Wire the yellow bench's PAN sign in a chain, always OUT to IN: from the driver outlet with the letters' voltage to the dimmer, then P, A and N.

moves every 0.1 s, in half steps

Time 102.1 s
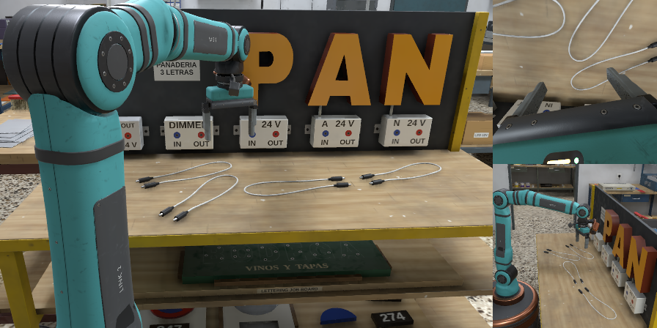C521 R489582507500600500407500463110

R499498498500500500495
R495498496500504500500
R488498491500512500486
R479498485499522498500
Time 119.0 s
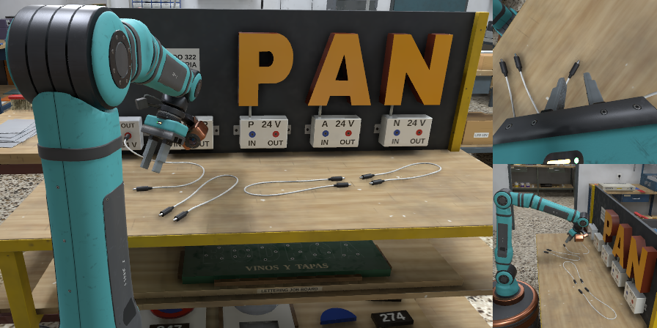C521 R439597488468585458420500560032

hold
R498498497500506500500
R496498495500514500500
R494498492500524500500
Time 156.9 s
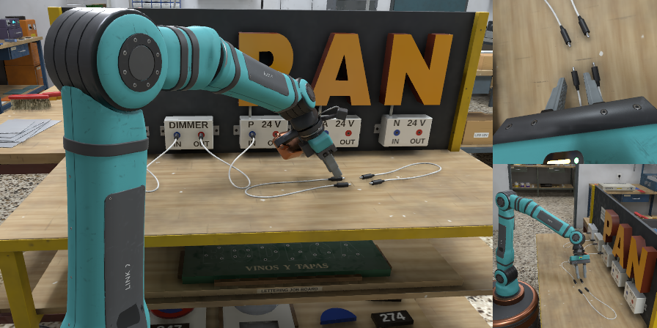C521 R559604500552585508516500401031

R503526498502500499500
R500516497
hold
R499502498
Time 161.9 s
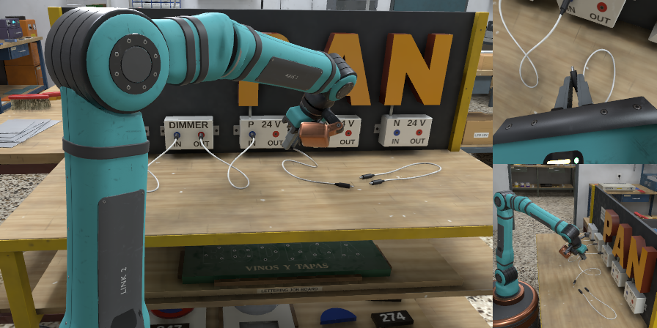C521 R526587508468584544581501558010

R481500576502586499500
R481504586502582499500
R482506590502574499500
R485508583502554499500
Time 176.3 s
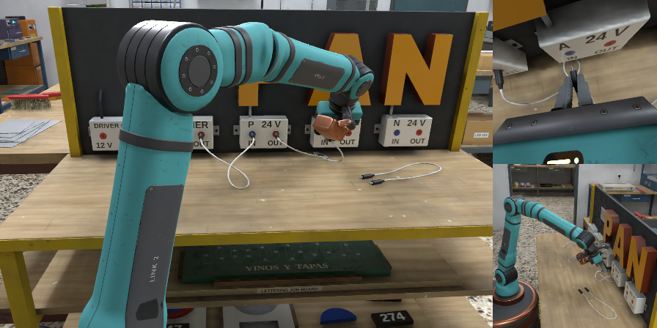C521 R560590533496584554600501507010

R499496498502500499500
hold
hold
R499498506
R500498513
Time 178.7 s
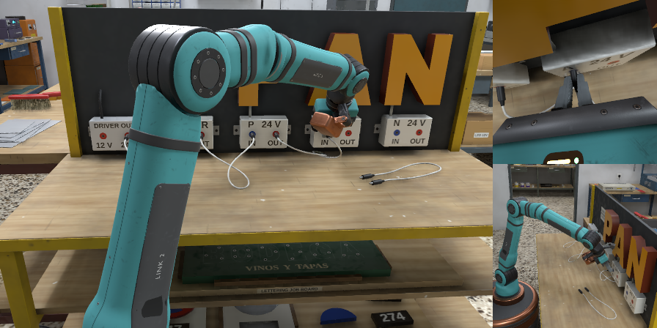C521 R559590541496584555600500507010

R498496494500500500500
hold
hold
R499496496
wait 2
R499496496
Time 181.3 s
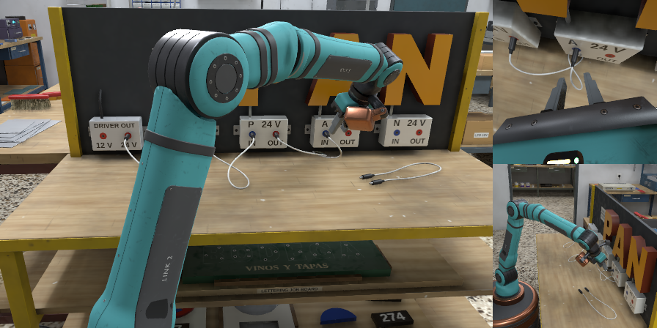C521 R564583529475584548588499547032

R533504451498414501500
R534508452498414501500
R534508452500414500500
R536508451500414500500
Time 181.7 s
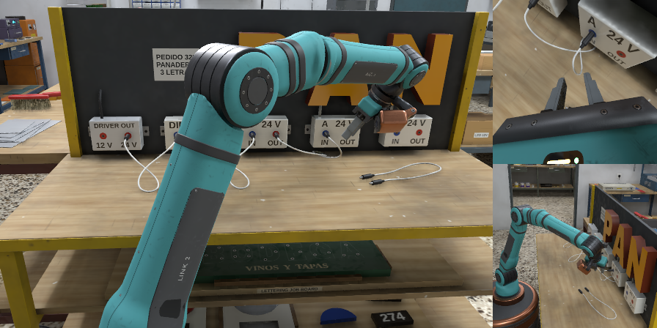C521 R570585521455585529553500585032

R538508450500414500500
R541510447500414500500
R545512447500414500500
R548518444500414500500
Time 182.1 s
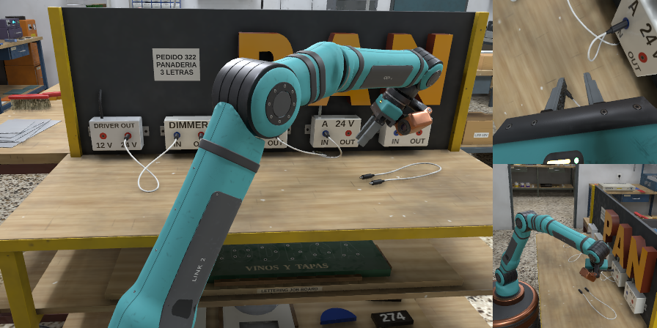C521 R577587513447585505509499600032

R547528446500420500500
R545542450500430500500
R534550462500450500500
R522550476499468498500
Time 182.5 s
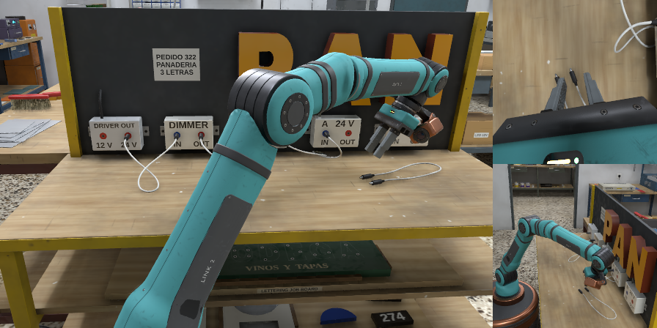C521 R584593506449585487474499596032

R509536486
R502520493
hold
hold
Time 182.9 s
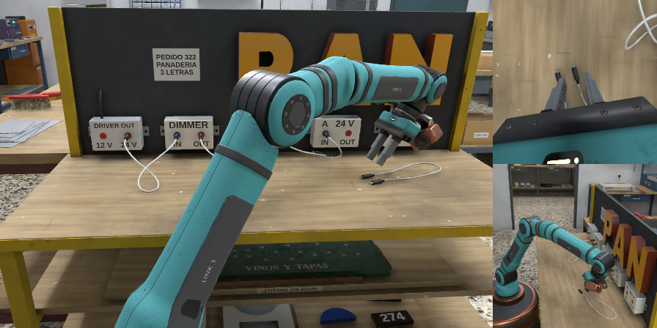C521 R584597506450585484469500595032

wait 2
R494504495500498500500
R488514494
R481528491501498502500
R481540491501498502500
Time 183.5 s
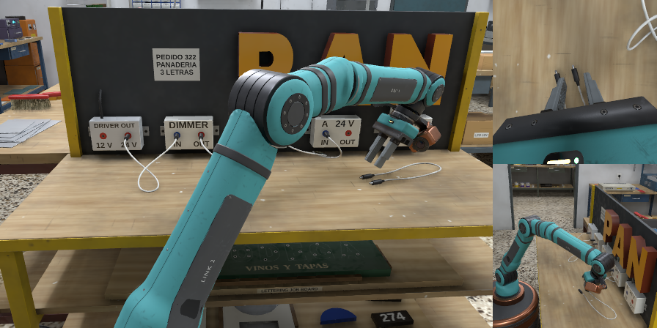C521 R583599505450585483469500595032

R484544492
R491540494500498500500
R495528496
R498516497
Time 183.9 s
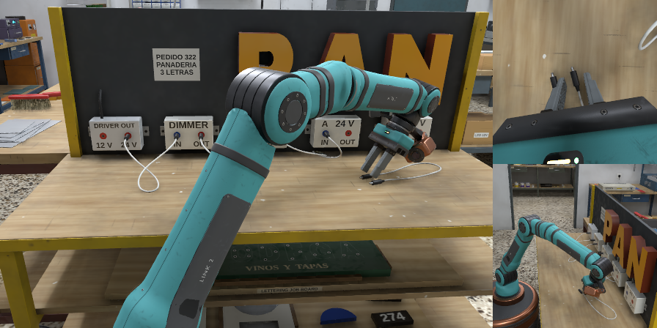C521 R581606504449585483468500595032

hold
hold
hold
R499496498500500500468
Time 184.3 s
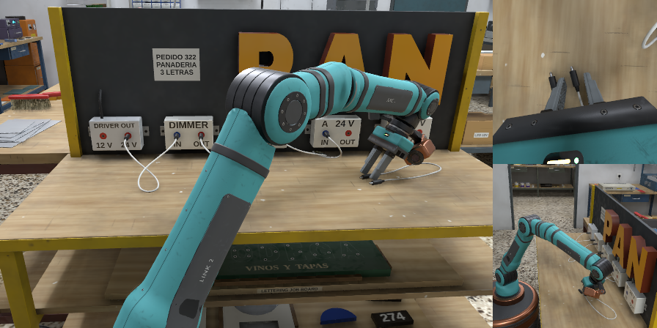C521 R581607504450585483467500595032

hold
hold
hold
hold
hold
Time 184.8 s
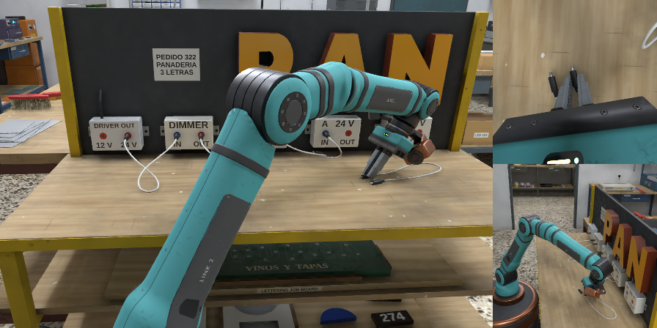C521 R581607504450585483467500595011

R499480498502504499500
R499458498502508499500
R497426502500522500500
R494406509500538500500
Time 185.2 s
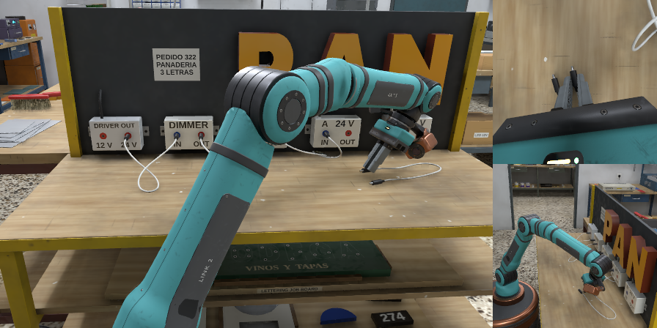C521 R581601505449585486474500596011

R492408516500558500500
R488424521501572502500
R489448526501582502500
R489468528501588502500
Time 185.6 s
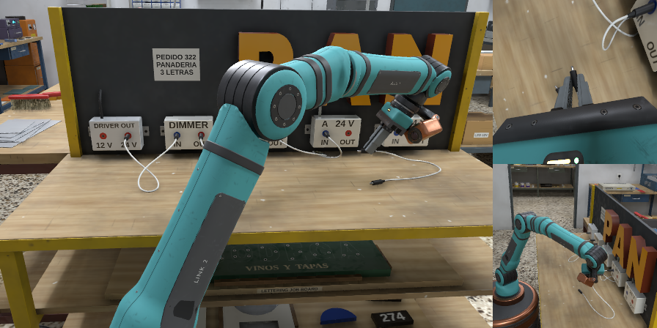C521 R580590509447585506511500599011

R491480529501590502500
R493488528501590502500
R495490526501590502500
R496492525502590499500
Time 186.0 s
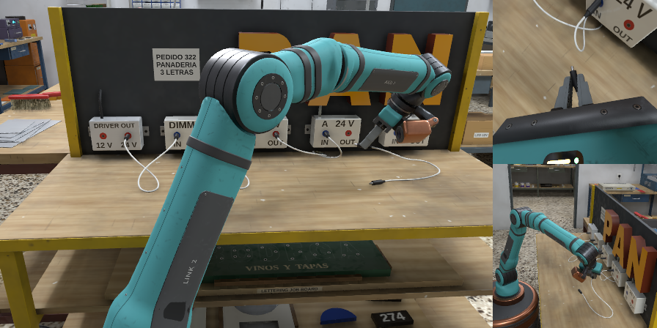C521 R579588513455584530556500583011

R496490525502590499500
R498490524502590499500
R499490528502590499500
R498494534500588500500
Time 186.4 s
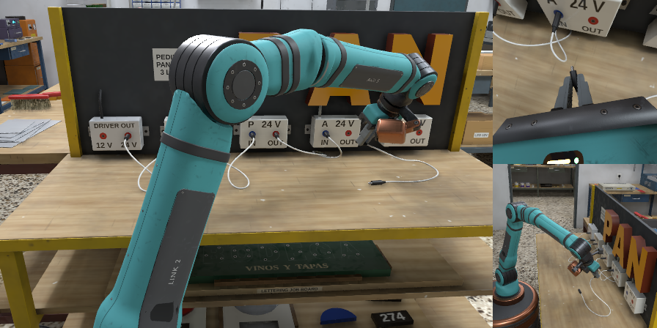C521 R578588517472584546585500552011

R495498551500582500500
R494504566502572499500
R493510572502552499500
R496512565502532499500
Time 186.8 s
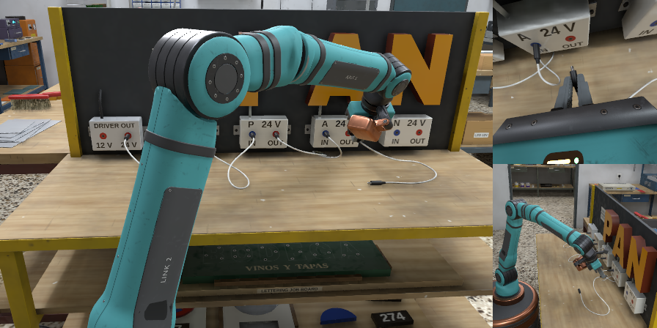C521 R578588526493584553599500514011

R496508548
R498506531
R497502517
R498500507500502500500
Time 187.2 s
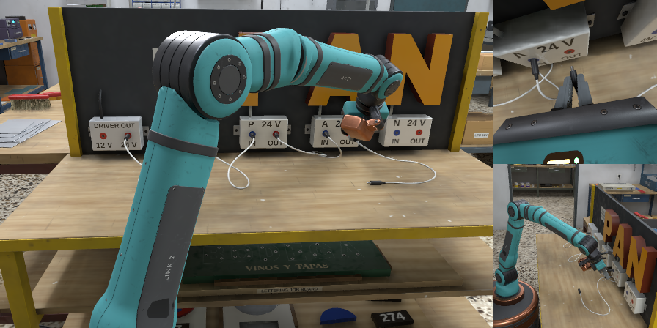C521 R577590533496584554600500507011

hold
R499496498
hold
hold
R499496506503500500500
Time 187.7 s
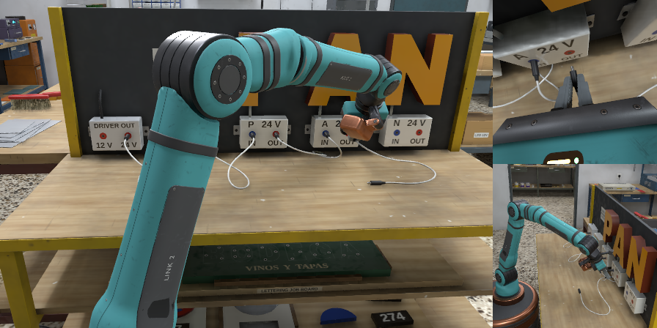C521 R577590534497584554600500507011

R498494514
R498496524
R497496527
R498496524
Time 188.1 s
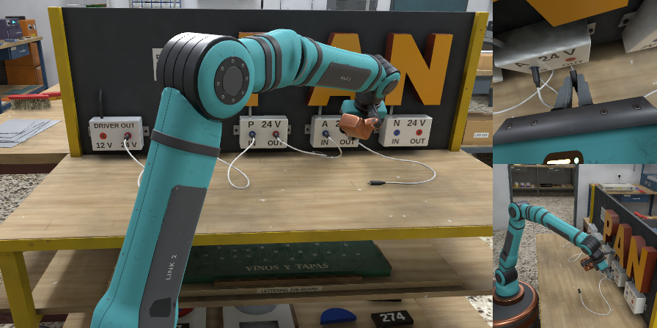C521 R577590537497584554600500507011

R497496520
R496496515
R498496514
R498496514
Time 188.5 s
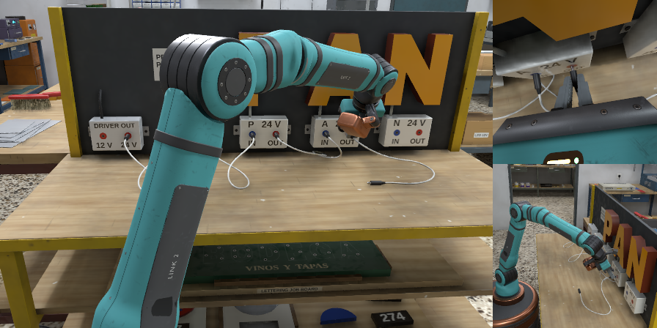C521 R577590540497584554600500506011

R498496514
R497496517503500500500
R497496517506500501500
hold
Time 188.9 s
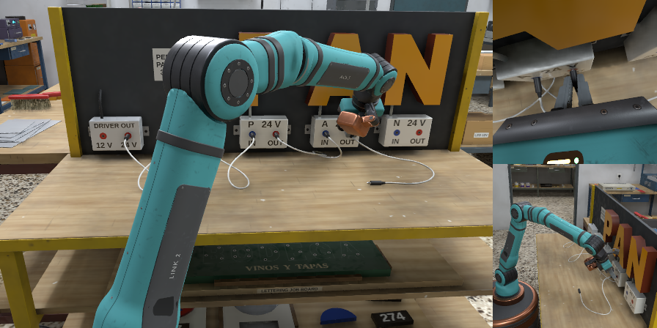C521 R577590542496584554600500507011

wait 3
R500496503
R500496500
R499496496502500499500
R498496494
R498496494
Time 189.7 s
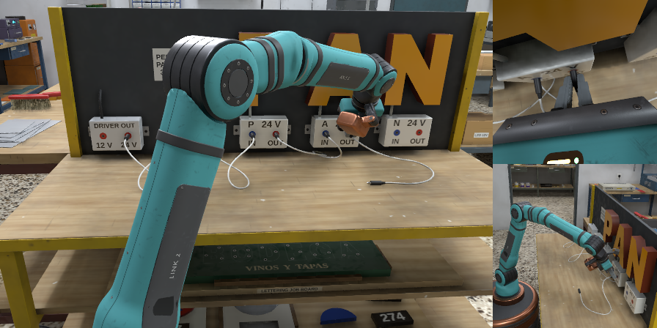C521 R577590542496584555600500507011

R498496494500500500500
hold
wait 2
R498496494500500500521
hold
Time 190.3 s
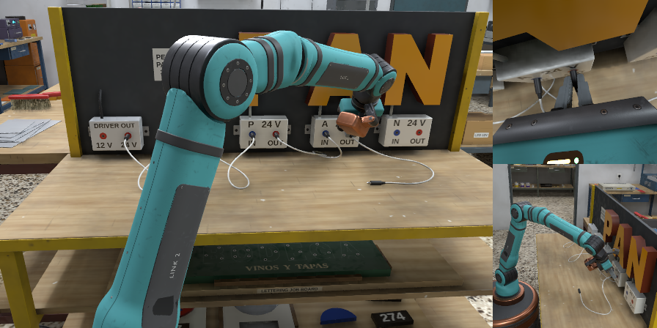C521 R577590542497584555600500507012

hold
R500496497
hold
hold
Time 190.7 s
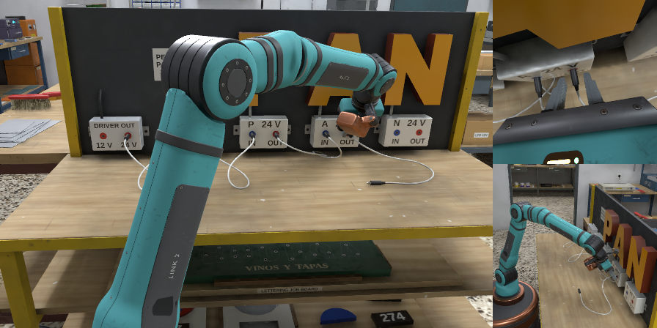C521 R577590542497584555600500507032

hold
R499484486500496500500
R500472473500490500500
R503458450500474500500
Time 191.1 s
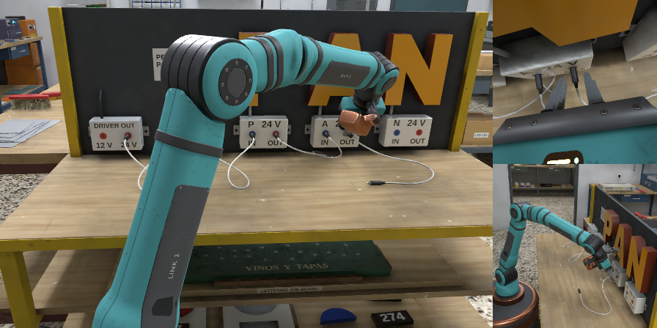C521 R577588540495584554600500509032

R506454434500458500500
R509466421498442501500
R513480416498430501500
R514494415498422501500
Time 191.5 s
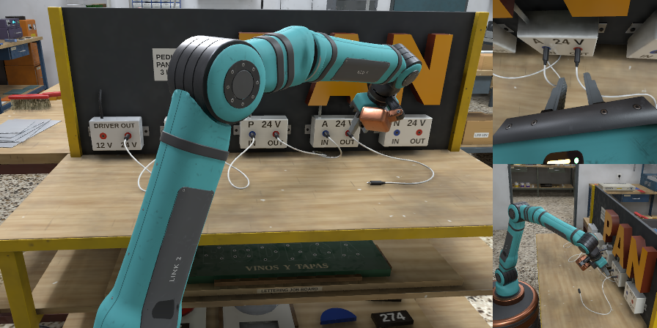C521 R579583528479584550592500539032

R515502417500416500500
R514506418500416500500
R515510419500414500500
R517512418500416500500
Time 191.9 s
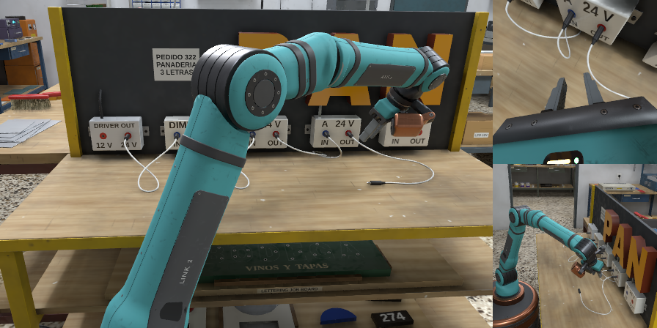C521 R581584517462584538570500571032

R520512416500414500500
R522514412497416500500
R524518408497416500500
R523532411497424500500
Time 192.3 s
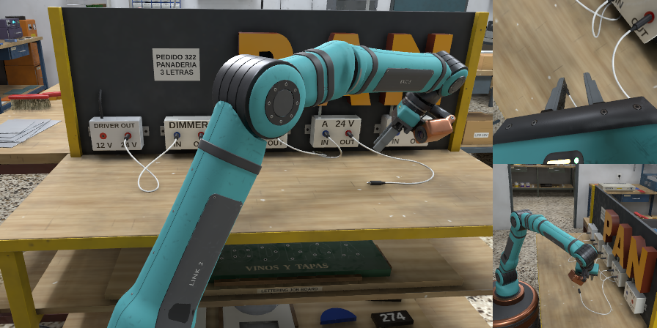C521 R585587502449585514527500596032

R521544420500434500500
R516552441500452500500
R509550461500470500500
R505536479
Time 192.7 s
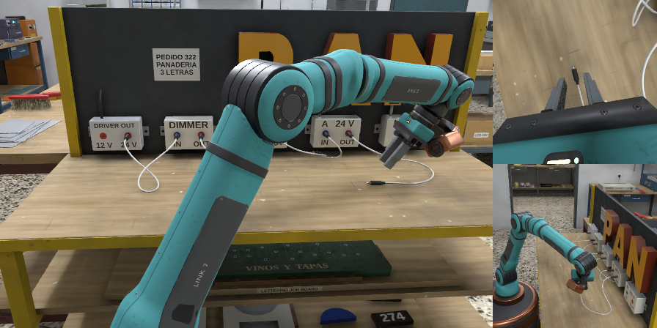C521 R587595494447585501502500600032

hold
R501506494
hold
hold
hold
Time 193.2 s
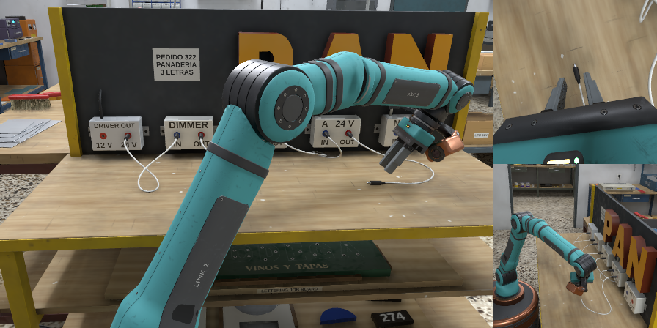C521 R588597493447585500500500600032

R492504499500498500500
R487514500499494498500
R480530500499492498500
R478542501500492500500
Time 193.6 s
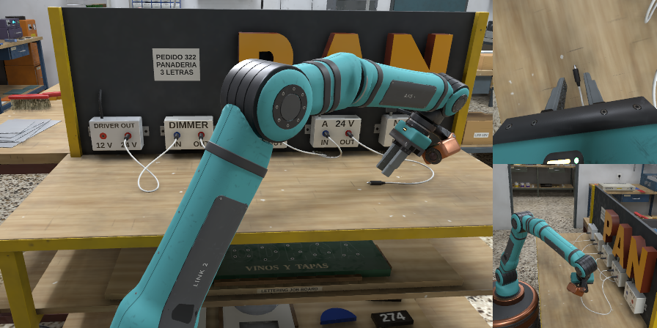C521 R586599493447585498498501600032

R483546500500494500500
R489540498
R494528499
R498516497
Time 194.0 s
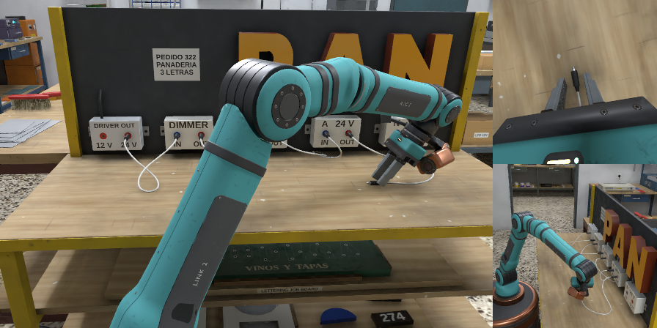C521 R584607493447585497495501600032

hold
hold
hold
R499498498500500500468
hold
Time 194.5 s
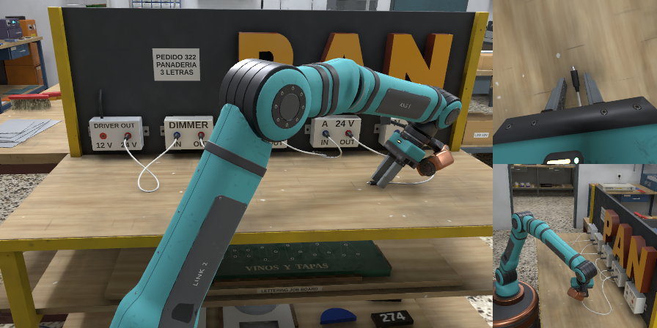C521 R584607493447585497495501600032

hold
hold
hold
hold
R499478498502502499500
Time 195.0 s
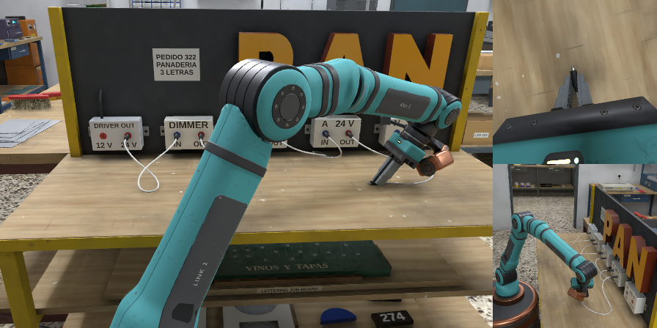C521 R584607493447585497495501600011

R501456502502508499500
R509424508502520499500
R516404518500536500500
R529406533501556502500
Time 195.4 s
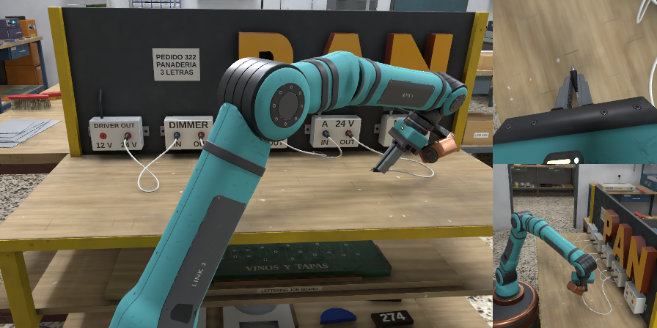C521 R586597495448585503507501600011

R542424546501572502500
R552450554501582502500
R557470557501588502500
R558482559503590500500
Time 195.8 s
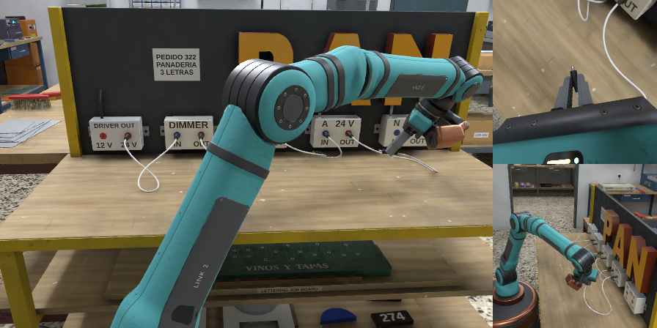C521 R594589504453585525548501588011

R557486557503590500500
R562490556503590500500
R564490557502592499500
R567492560502592499500
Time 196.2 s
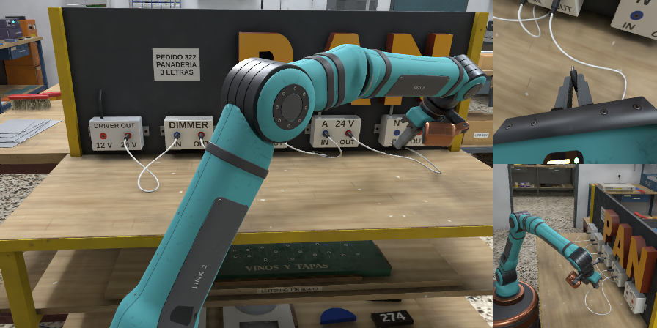C521 R603588513470585544584501555011

R569492566503590498500
R563498582503580498500
R556506596503568498500
R537512594502546499500
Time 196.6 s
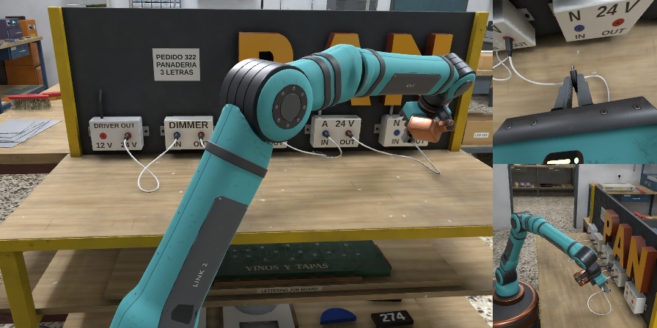C521 R613588526492584553599500515011

R521512579502528499500
R508510554
R502506533
R499502516
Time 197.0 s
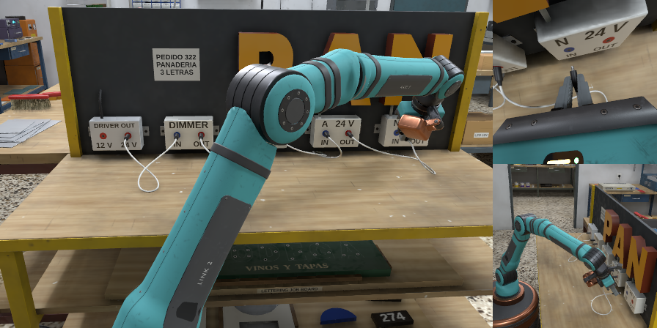C521 R615590535497584554600500507011

hold
hold
hold
hold
R499496508500502500500
